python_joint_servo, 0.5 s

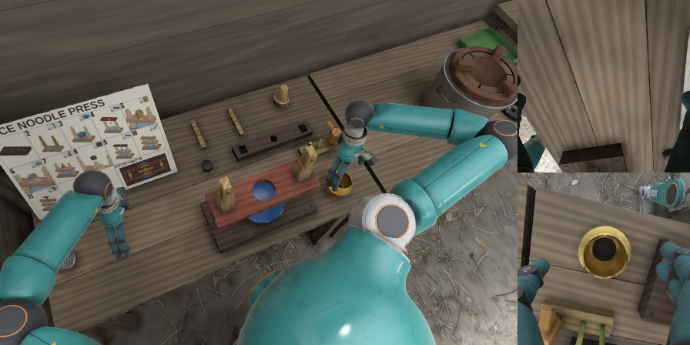R joints 127 134 -121 134 -85 85 118, 218 -446 121, -26 5 -97, 11 99 2, 116, tips 0 -67 146, 12 66 147, -12 65 147. L joints 122 49 -104 85 -75 67 20, 564 111 105, 0 0 -100, 80 -60 0, 126, tips 0 89 137, 12 -88 138, -12 -88 138. Torso joints 387. Base. Camera 156 127 1020, 25 -38 -89, -73 -68 9
right.servo_j([2.209, 2.343, -2.111, 2.334, -1.490, 1.483, 2.063])
right.gripper.move(0.116)
right.move_thumb(0.000, -0.067, 0.146)
right.move_index(0.012, 0.066, 0.147)
right.move_middle(-0.012, 0.065, 0.147)
left.servo_j([2.131, 0.854, -1.816, 1.488, -1.302, 1.169, 0.350])
left.gripper.move(0.126)
left.move_thumb(0.000, 0.089, 0.137)
left.move_index(0.012, -0.088, 0.138)
left.move_middle(-0.012, -0.088, 0.138)
torso.move(0.387)
base.move(0.000, 0.000, 0.000)

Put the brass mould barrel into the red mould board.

right.servo_j([2.184, 2.320, -2.129, 2.333, -1.509, 1.439, 2.089])
right.gripper.move(0.105)
right.move_thumb(0.000, -0.058, 0.146)
right.move_index(0.012, 0.059, 0.147)
right.move_middle(-0.012, 0.058, 0.147)
left.servo_j([2.133, 0.855, -1.815, 1.489, -1.302, 1.170, 0.350])
left.move_thumb(0.000, 0.090, 0.136)
left.move_index(0.012, -0.089, 0.137)
